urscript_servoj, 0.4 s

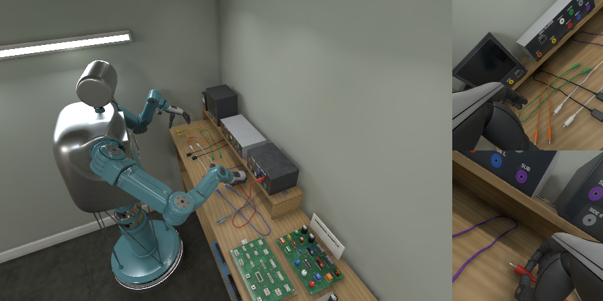R joints 57 46 -72 92 27 -45 70, 591 -224 827, 15 19 -97, 99 -8 13, 0, tips 18 35 106, 19 55 109, 6 44 65. L joints 28 29 -10 141 27 -115 32, 415 240 986, 0 0 -100, -100 0 0, 96, tips 15 12 123, 21 -106 124, 4 -106 125. Torso joints 306. Base. Camera 219 -1002 1743, 29 73 -62, 92 -40 -4
servoj([1.0029, 0.8033, -1.2601, 1.6034, 0.4625, -0.7871, 1.2227]) # right
rq_move(255) # right
set_thumb([0.018, 0.035, 0.106]) # right
set_index([0.019, 0.055, 0.109]) # right
set_middle([0.006, 0.044, 0.065]) # right
servoj([0.4876, 0.5133, -0.1829, 2.4673, 0.4736, -2.0121, 0.5631]) # left
rq_move(0) # left
set_thumb([0.015, 0.012, 0.123]) # left
set_index([0.021, -0.106, 0.124]) # left
set_middle([0.004, -0.106, 0.125]) # left
set_torso([0.306])
set_base([0.000, 0.000, 0.0000])

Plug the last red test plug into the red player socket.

servoj([1.0666, 0.6955, -1.1660, 1.8011, 0.5620, -1.4652, 1.6234]) # right
set_thumb([0.021, 0.054, 0.094]) # right
set_index([0.023, 0.035, 0.094]) # right
set_middle([0.006, 0.045, 0.063]) # right
servoj([0.4865, 0.5131, -0.1849, 2.4674, 0.4714, -2.0110, 0.5635]) # left
set_base([0.000, 0.000, 0.0003])
